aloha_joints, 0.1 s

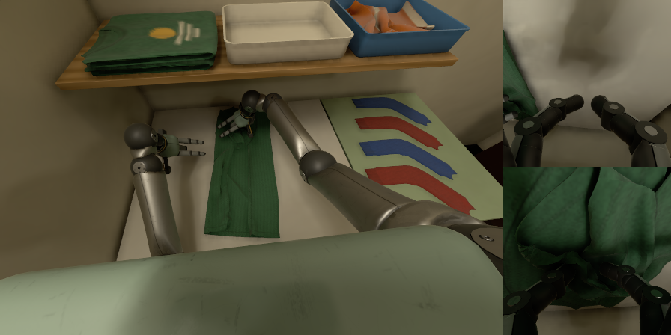R joints 47 -1 -21 52 -48 -64 -39, 735 -17 781, 36 21 -91, -31 95 10, 24, tips 0 -22 145, 23 103 129, 0 20 146, -23 100 131. L joints 8 -6 7 118 -6 -98 -92, 566 239 851, 46 -4 -89, 1 100 -4, 7, tips 0 13 145, 23 -101 130, 0 -11 146, -23 -99 132. Torso joints 702. Base. Head -6 59. Camera 123 -7 1413, 51 -6 -86, -11 -99 0
[0.134, -0.105, 0.118, 2.064, -0.103, -1.709, -1.605, 0.05, 0.000, 0.013, 0.145, 0.023, -0.101, 0.130, 0.000, -0.011, 0.146, -0.023, -0.099, 0.132, 0.817, -0.024, -0.373, 0.906, -0.833, -1.109, -0.676, 0.19, 0.000, -0.022, 0.145, 0.023, 0.103, 0.129, 0.000, 0.020, 0.146, -0.023, 0.100, 0.131, 0.702, 0.000, 0.000, 0.000, -0.110, 1.026]

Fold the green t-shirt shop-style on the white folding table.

[0.134, -0.105, 0.119, 2.064, -0.103, -1.709, -1.605, 0.06, 0.000, 0.013, 0.145, 0.023, -0.103, 0.129, 0.000, -0.011, 0.146, -0.023, -0.102, 0.129, 0.817, -0.025, -0.373, 0.906, -0.833, -1.109, -0.677, 0.12, 0.000, -0.017, 0.145, 0.023, 0.103, 0.129, 0.000, 0.017, 0.146, -0.023, 0.102, 0.129, 0.702, 0.000, 0.000, 0.000, -0.110, 1.026]
